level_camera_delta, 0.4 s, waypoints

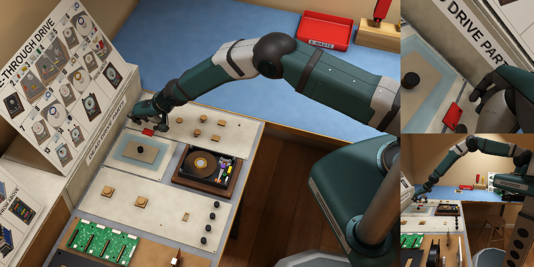R -163 1126 911, 4 100 8, -92 1 39, 25, tips 16 19 107, 16 75 108, 6 44 74. Base. Camera 1145, 0 79 62, 100 0 0

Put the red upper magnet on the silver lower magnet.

R498510495500499500499t500500501i500500501m500500500 B500500500
